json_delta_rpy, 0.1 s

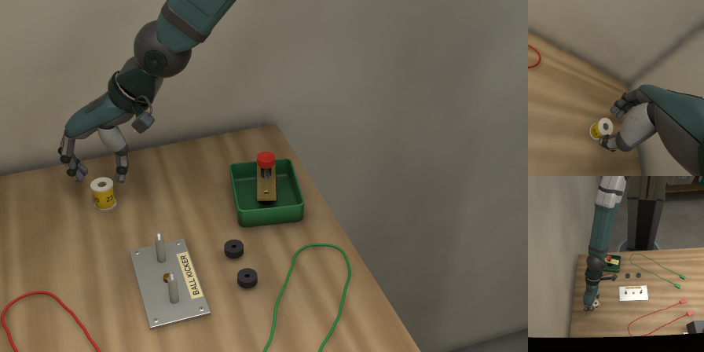R 737 -183 920, 0 0 -100, 96 -28 0, 45, tips 15 17 125, 24 77 125, 7 77 126. Base. Camera 595 694 1567, -10 -79 -61, -99 12 -1

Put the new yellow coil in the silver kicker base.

{"arm": {"position": {"x": 0.1, "y": 0.3, "z": -6.2}}}
